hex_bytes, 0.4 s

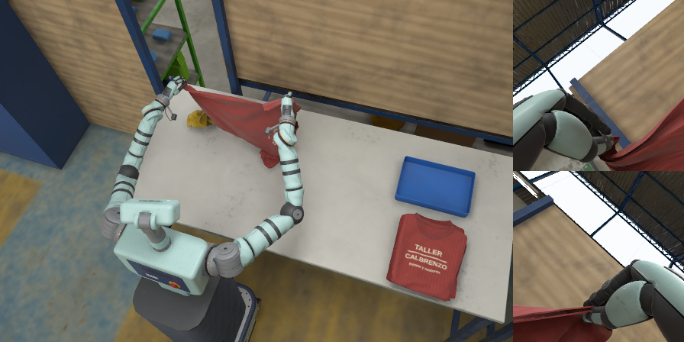R -10 1464 1200, 13 47 87, 6 -88 46, 0, tips 13 32 106, 18 42 105, 3 39 105. L -462 1532 1366, 51 46 72, -27 89 -38, 0, tips 15 -34 103, 17 -48 105, 4 -47 105. Base. Camera 2877, -8 86 51, 100 9 0

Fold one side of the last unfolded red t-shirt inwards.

85D1829757FF801801FF4800800800800800800800800800877E8197D7F6800800FFF800800800800800800800800800805800801
